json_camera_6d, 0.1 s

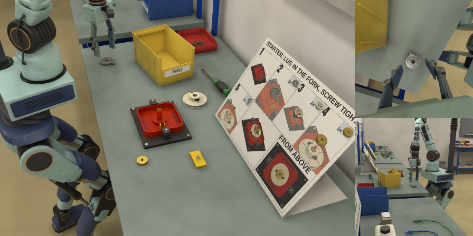R -289 -280 1387, 0 77 63, -56 53 -64, 74. Base. Camera 729, 0 -78 -63
{"arm": {"position": [-0.289, -0.280, 1.387], "rotation": [0.828, 0.353, -0.436, -0.561, 0.527, -0.638], "gripper": 0.074}, "base": [0.000, 0.000, 0.000]}

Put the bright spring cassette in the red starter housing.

{"arm": {"position": [-0.290, -0.272, 1.390], "rotation": [0.829, 0.352, -0.434, -0.559, 0.521, -0.645], "gripper": 0.074}, "base": [0.000, 0.000, 0.000]}
